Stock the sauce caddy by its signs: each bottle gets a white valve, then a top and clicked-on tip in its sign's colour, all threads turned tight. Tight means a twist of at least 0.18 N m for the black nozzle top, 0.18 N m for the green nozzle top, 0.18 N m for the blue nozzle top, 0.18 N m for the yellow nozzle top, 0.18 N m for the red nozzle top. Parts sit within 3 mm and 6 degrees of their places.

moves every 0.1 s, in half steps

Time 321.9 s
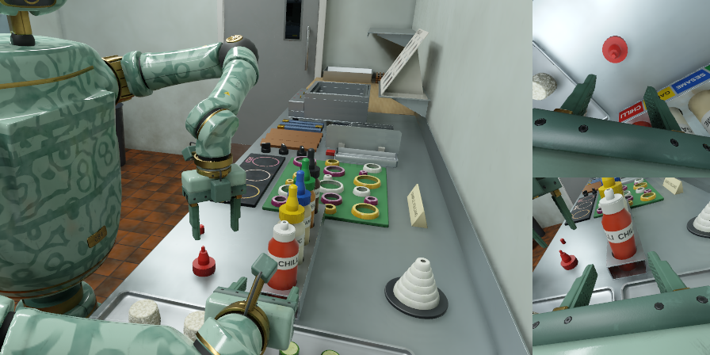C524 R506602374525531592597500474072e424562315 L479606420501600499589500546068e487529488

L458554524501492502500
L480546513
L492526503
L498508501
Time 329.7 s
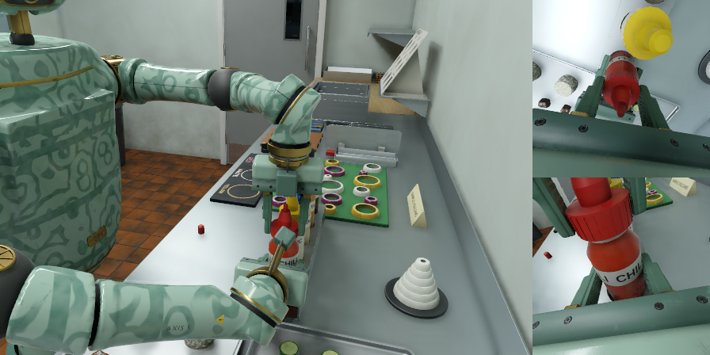C524 R513608400525531592596500474052e435567327 L513591398500600500598500481046e483543464

L499502498499614498500
L497502500499614498500
L497502500499614498500
L499500498499614498500
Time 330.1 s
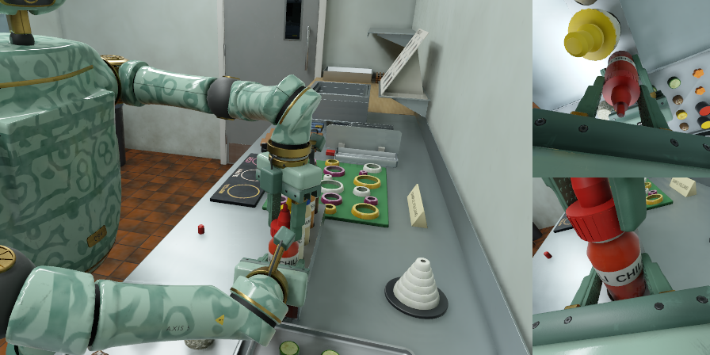C524 R513608400525531592597499474052e435567327 L512591399500600500552500415046e482547463

R500500500 L500500500499614498500
L500500500499614498500
L497500500497614500500
L497500500497612500500
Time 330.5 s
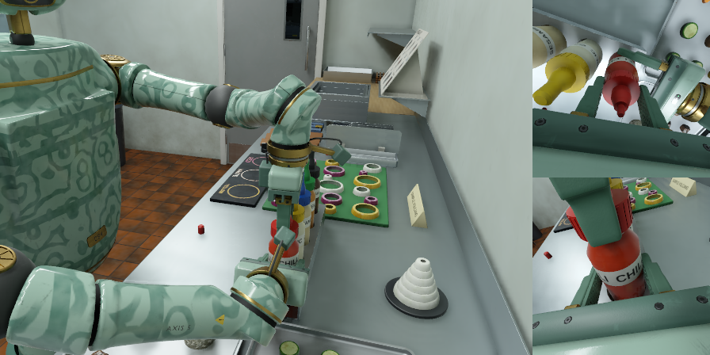C524 R513608400525531592597499474052e435567327 L512591399500600501473501404046e481552461

L497500500497614500500
L499500498497614500500
L499500498497612500500
L498500501498614501500
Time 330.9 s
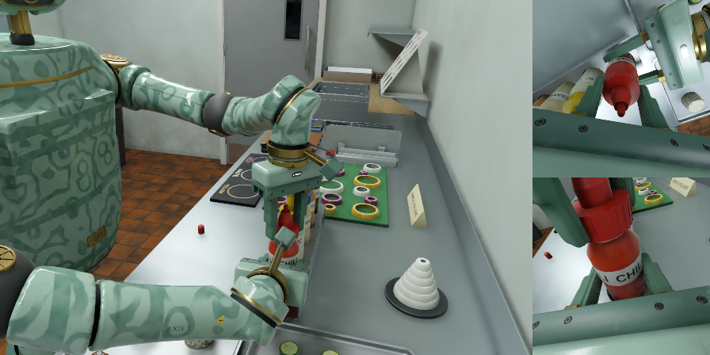C524 R513608400525530592597500474052e435567327 L513591398501600500411501454046e480556460

L498500501500614500500
L498500501500606500511
L498500501500566500500
L498500501500526500500
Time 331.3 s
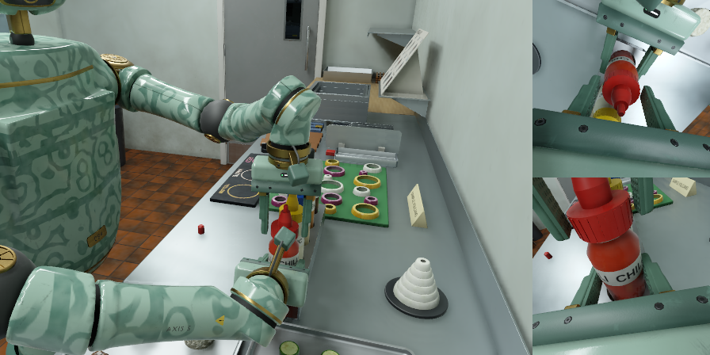C524 R513608400525531592597500474052e435567327 L512591399501600500401501514057e479559458

hold
L499500498500492500500
L500500500498454501500
L500498500498416501500
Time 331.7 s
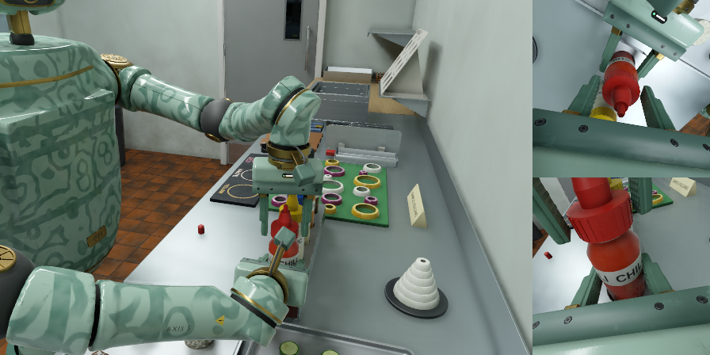C524 R513608400525530592597500474052e435567327 L512591398500600500400500493057e479559459

L498498501501396502500
L498500501501392502500
L500500500500390500500
L500498500500392500500
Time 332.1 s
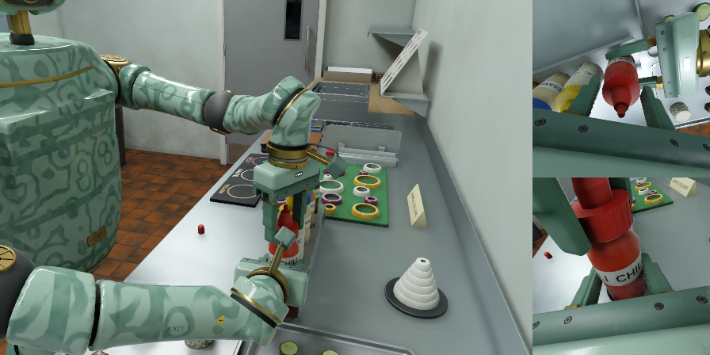C524 R513608400525531592597500474052e435567327 L512591398500600500435500424057e481555461

L498498501501392502500
L498500501501392502500
L500498500500392500500
L500498500500392500500
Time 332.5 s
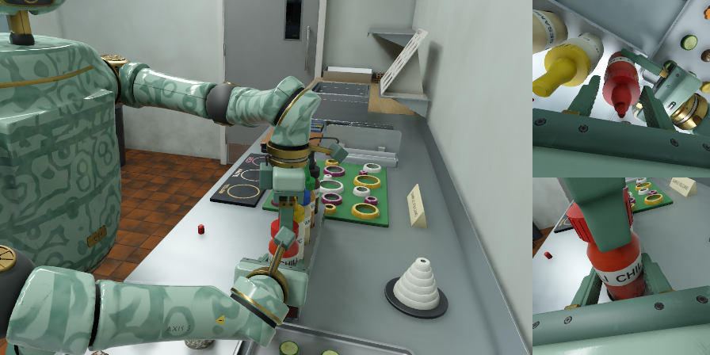C524 R513608400525530592597500474052e435567327 L513591398500600500508500400057e482551462

L497498500500394500500
L498500501500392500500
L500498500498394501500
L500500500500394503500
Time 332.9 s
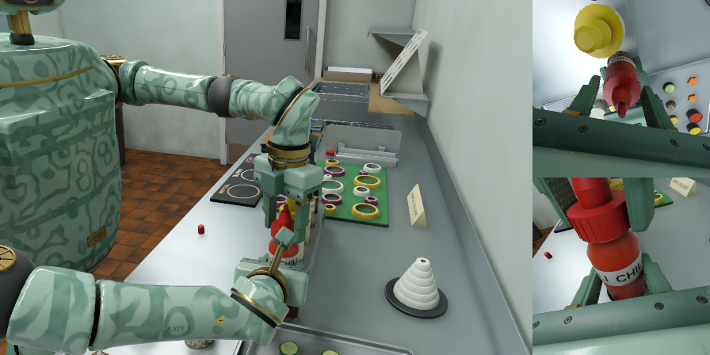C524 R513608400525531592597500474052e435567327 L512591398500600500576499435057e483547464

L500500500501392502500
L497500500500392500500
L497498500500394500500
L498498501501392502500
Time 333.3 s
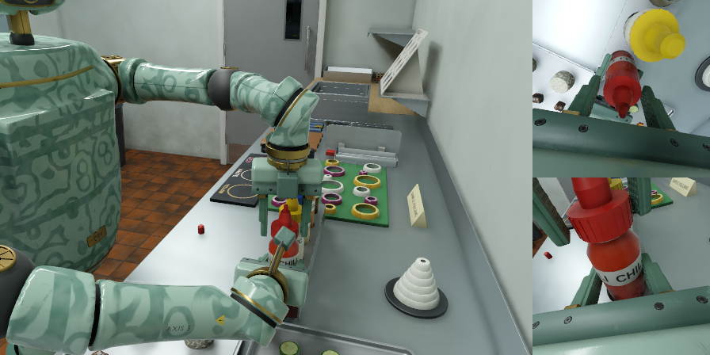C524 R513608400525531592597500474052e435567327 L512591398500600500600500509057e483543464

L501498502501392502500
L500500500500392500500
L498498501500394500500e498470504
L498498501500394500500
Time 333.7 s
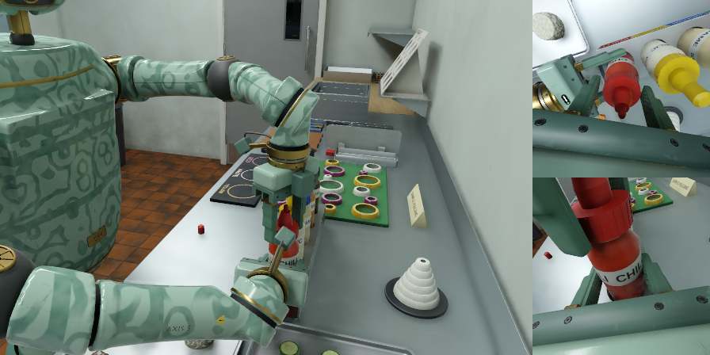C524 R513608400525530592597500474052e435567327 L512591399500600500563499578057e483537464

L500498500500392500500
L500500500498392501500
L498500501498394501500
L498500501500400500500
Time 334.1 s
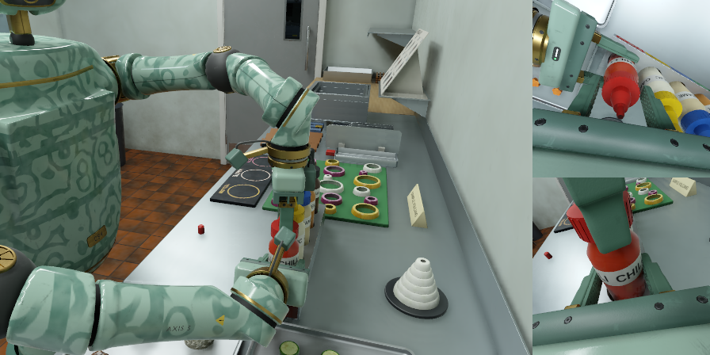C524 R513608400525531592597500474052e435567327 L512591399500600500490500600057e482533464

L500498500500436500500
L500498500500476500500
hold
L498500501500500500483
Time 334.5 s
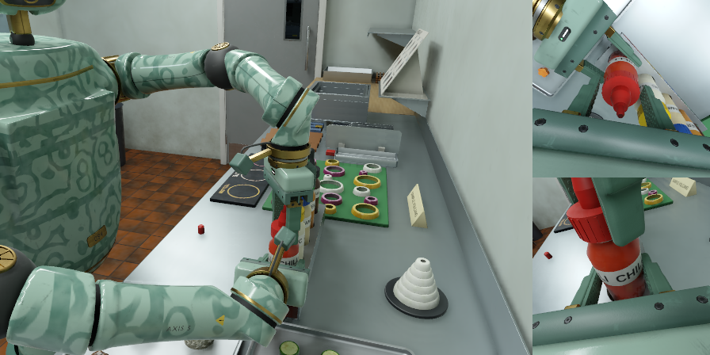C524 R513608400525531592597500474052e435567327 L513591399500600500471500596057e481531463

hold
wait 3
L500498500500500500494
hold
hold
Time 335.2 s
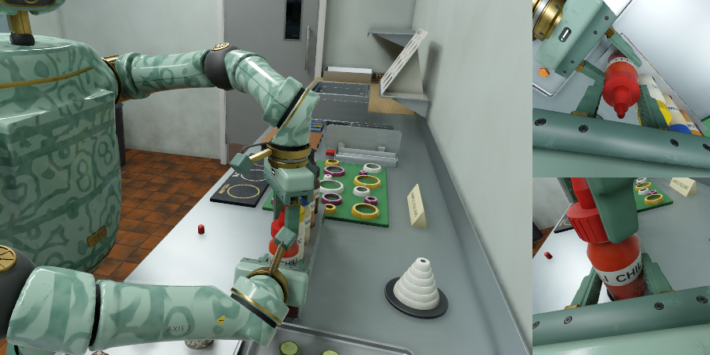C524 R513608400525530592597500474052e435567327 L513591398500600500471500596046e481531463

hold
L498498501500544500500
L498498501500588500500
L498498501500608500500
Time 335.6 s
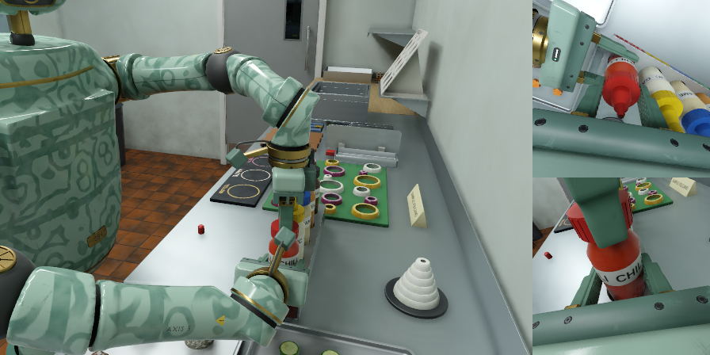C524 R513608400525530592597500474052e435567327 L513591398500600500511500599046e482533464

L498498501500610500500
L497498500500608500500e502516499
L497498500500606500500
L497498500500608500500
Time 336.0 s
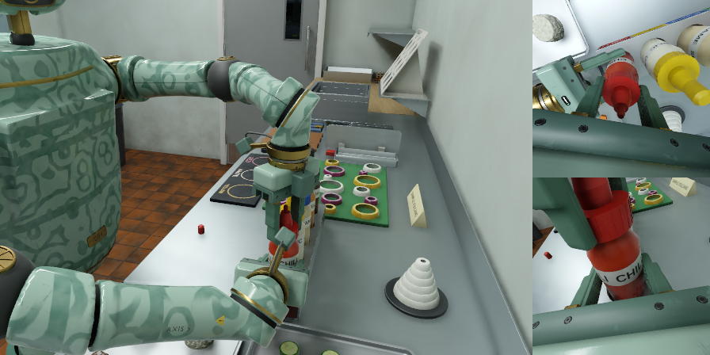C524 R513608400525530592597500474052e435567327 L512591398500600500578500562046e483538464

L498498501500608500500
L498498501500610500500
L498498501499608498500
L497498500499608498500
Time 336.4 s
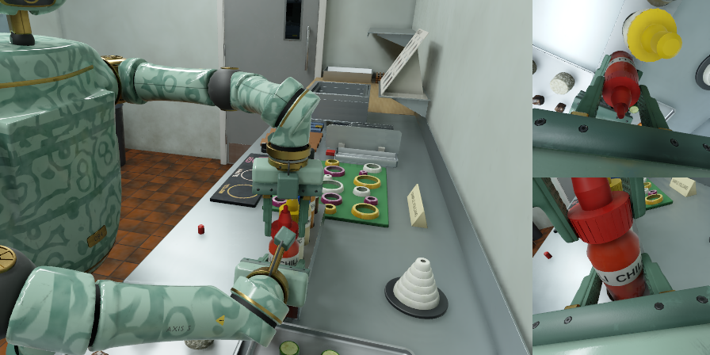C524 R513608400525531592597499474052e435567327 L513592399501600500599499488046e483543464

L497498500500608500500
L497498500500608500500
L497498500500610500500
L497498500500610500500
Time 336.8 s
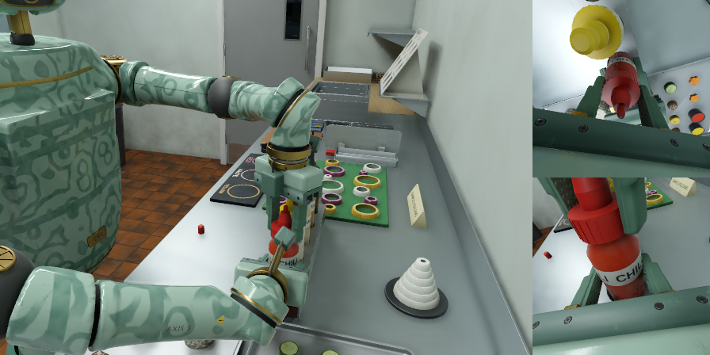C524 R513608400525531592597499474052e435567327 L513592398500600500560500420046e483547463

L497498500498608501500
L497498500498606501500
L497498500499608498500
L497498500499608498500
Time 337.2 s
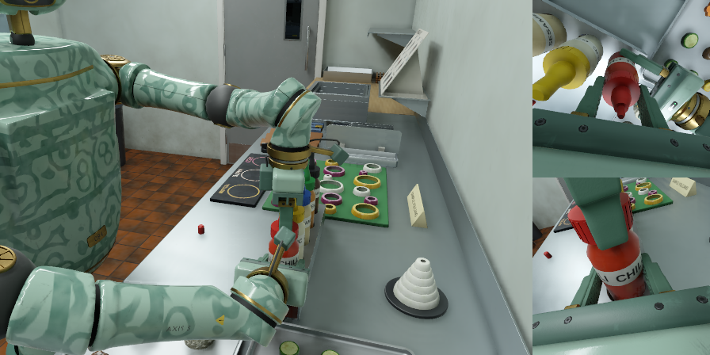C524 R513608400525531592597499474052e435567327 L513592398500600500486500401046e482552462

L497498500499608498500
L498498501500608500500
L498498501500608500500
L498498501498608501500
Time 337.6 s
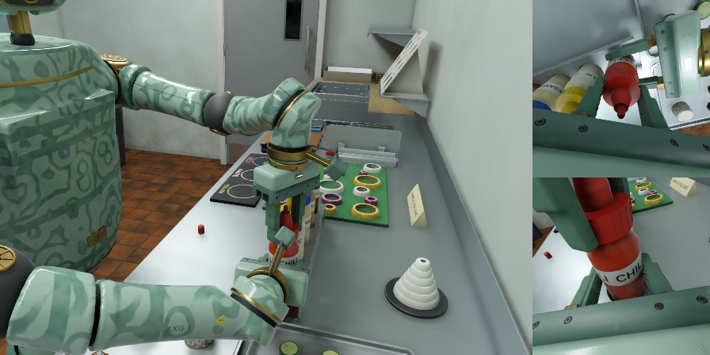C524 R513608400525531592597500474052e435567327 L513592398500600500420500440046e480555460

L497498500498610501500
L497498500499608498500
L497498500499600498511
L498498501500564500500
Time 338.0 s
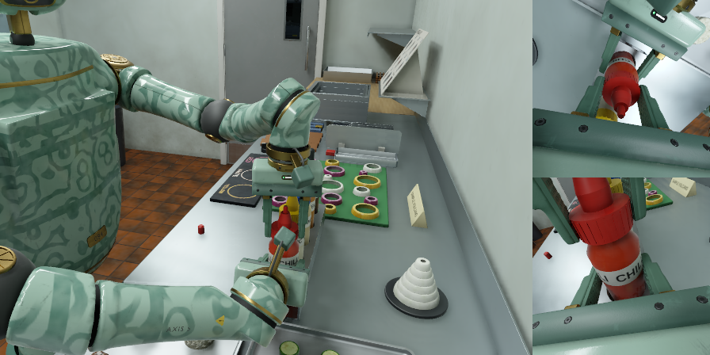C524 R513608400525530592596499474052e435567327 L512592398501600500400501510046e479559459

L498498501498524501500
hold
L498498501500500500500
hold
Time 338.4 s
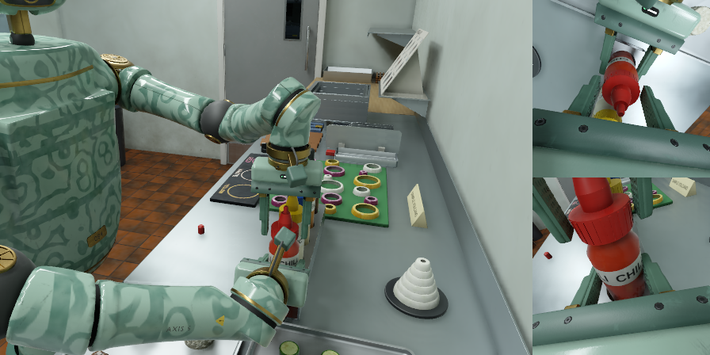C524 R513608400525530592596500474052e435567327 L512592398501600500401501515057e479559459

R498500501498500501500 L498498501501492502500
L498498501501456502500
L500500500500416500500
L500500500500396500500
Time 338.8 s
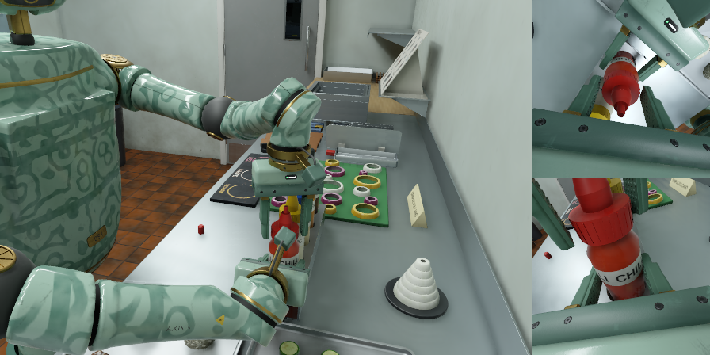C524 R513608400525531592596500474052e435567327 L513592398500600500403500474057e480558459

L498498501500392500500
L498498501500392500500
L500500500500392500500
L500498500501394502500
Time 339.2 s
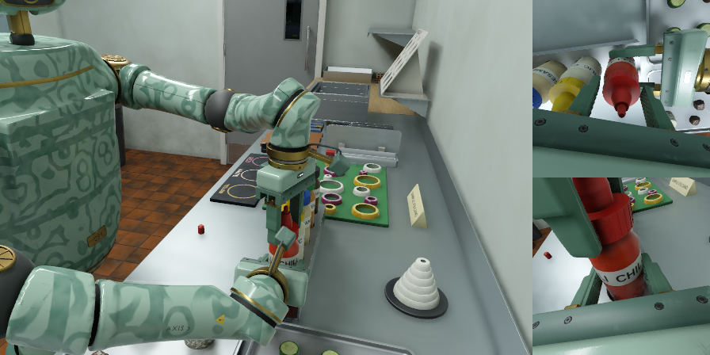C524 R513608400525531592596500474052e435567327 L513592398500600500451500413057e481554461

L497498500501394502500
L497498500500392500500
L498500501500392500500
L501498502500394500500
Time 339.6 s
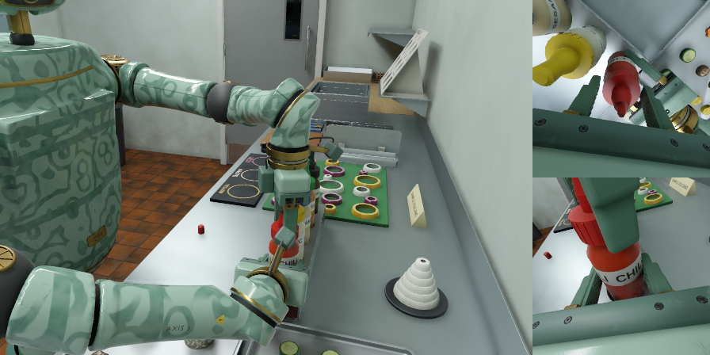C524 R513608400525531592596500474052e435567327 L512592398500600500527500404057e482550463

L500498500500392500500
L498498501500392500500
L498500501498392501500
L498498501498392501500
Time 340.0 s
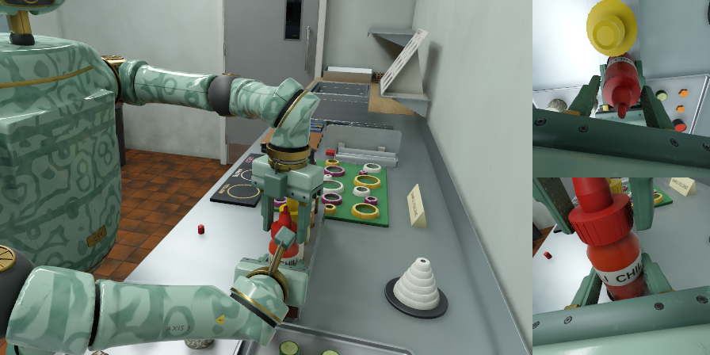C524 R513608400525531592596500474052e435567327 L512592398500600500588499452057e483546464

L497498500501394502500
L500498500501394502500
L500500500500392500500
L498498501500392500500
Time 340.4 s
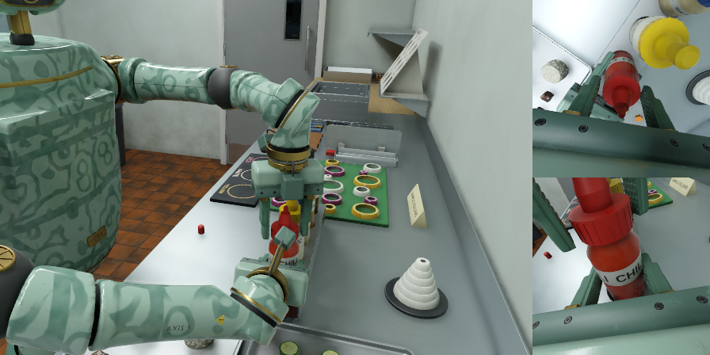C524 R513608400525531592596500474052e435567327 L512592398501600500596499528057e483542464

L498498501500392500500
L498498501498392501500
L498500501498400501500
L498498501501436502500
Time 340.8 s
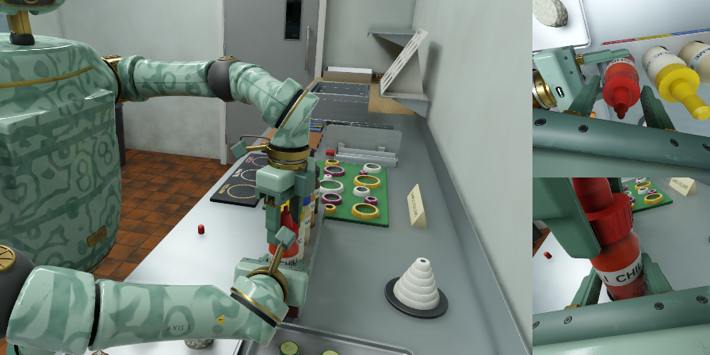C524 R513608400525531592596500474052e435567327 L512592399500600500553500585057e483538465

L500498500501476502500
hold
L498500501499500498483
L498500501
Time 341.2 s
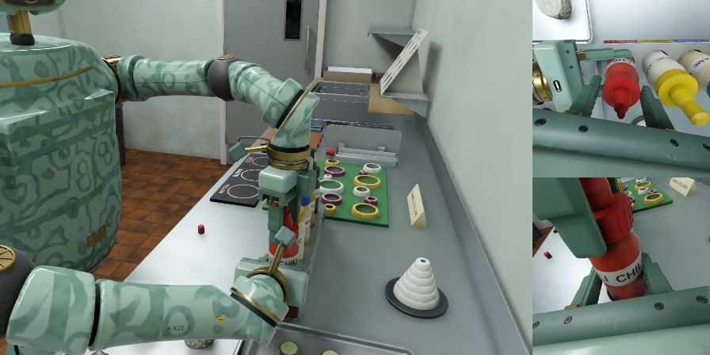C524 R513608400525531592596500474052e435567327 L512592398500600500548500588046e483537464

L498498501500502500500
L500498500
hold
hold
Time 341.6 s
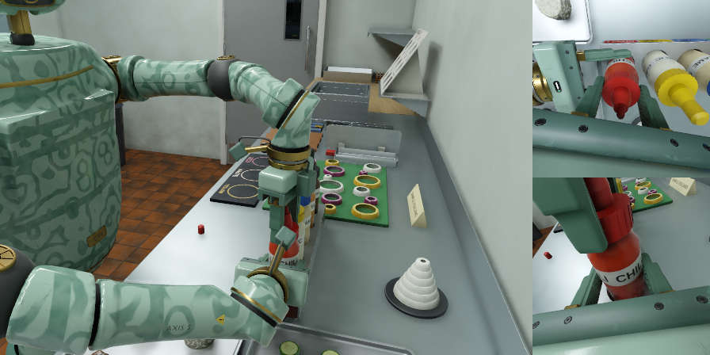C524 R513608400525531592596500474052e435567327 L512592398500600500549500587046e483537464

L498498501500544500500
L498498501500588500500e501512502
L500498500499610498500
L499498498499610498500
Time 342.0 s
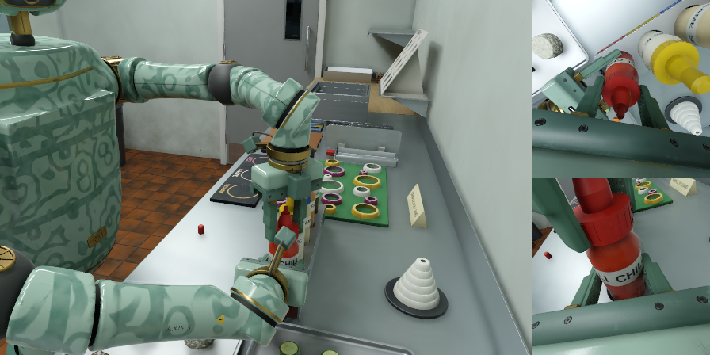C524 R513608400525531592596500474052e435567327 L512592399500600500590500543046e483540464

L499498498499610498500
L497498500500610500500
L497498500500608500500
L497498500499610498500
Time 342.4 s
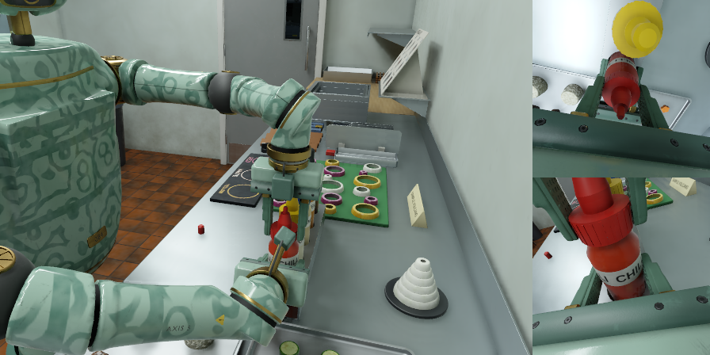C524 R513608400525531592596500474052e435567327 L513592399500600500594500466046e483545464

L499498498499610498500
L499496498499610498500
L497496500499610498500
L497496500499610498500
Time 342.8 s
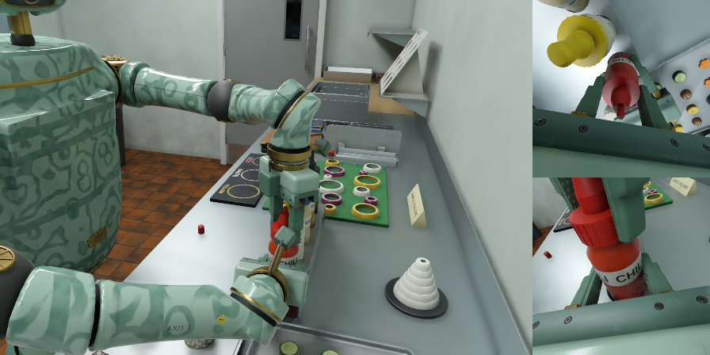C524 R513608400525531592597499474052e435567327 L513592399500600500540500408046e482549463

L497496500499610498500
L497496500499610498500
L498496501500612500500
L498498501500610500500
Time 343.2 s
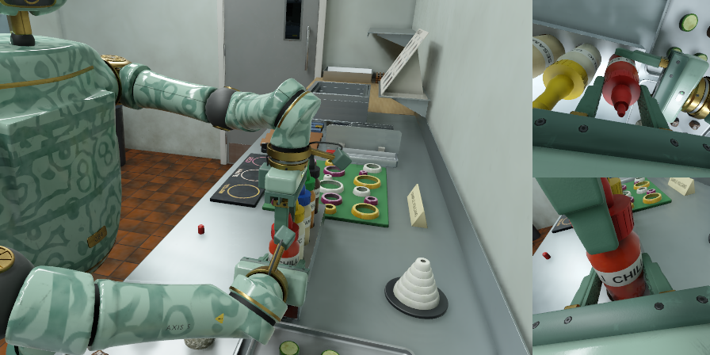C524 R513608400526531591596500473053e435567326 L512592398500600500463500407047e481553462

L498498501499612498504
L498500501499604498500
L498500501500568500500
L500500500500528500500
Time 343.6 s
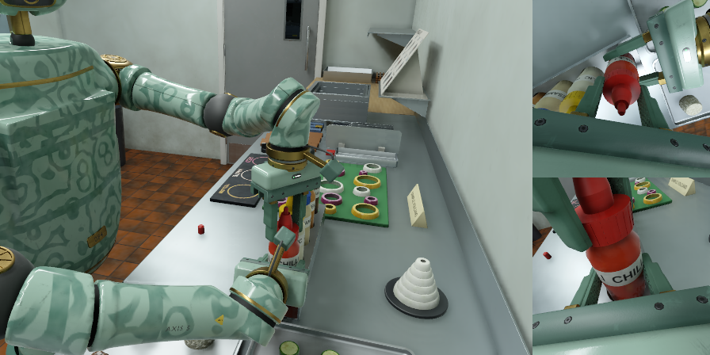C524 R513608400526531591596500473053e435567327 L512592398500600500418500443046e480556461

L500500500
L498500501500502500504
hold
hold
hold
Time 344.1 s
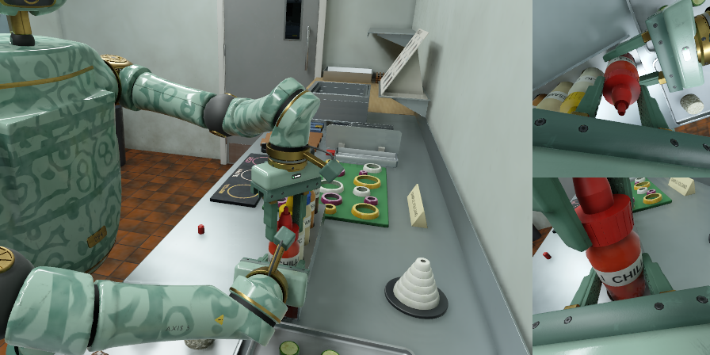C524 R513608400526531591596500473053e435567327 L512592398501600500417500444046e480556461

L500500500500516500500
L500500500500526500500
L498500501500522500500
hold
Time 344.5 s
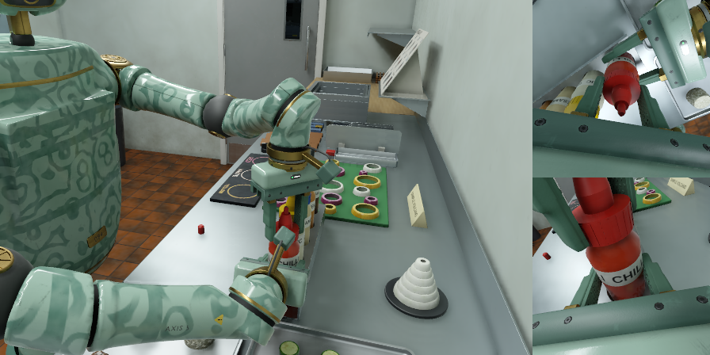C524 R513608400526531591596500473053e435567326 L512592398500600500412500453046e480557460

hold
R498498501500498500519 L499500498500502500514
hold
hold
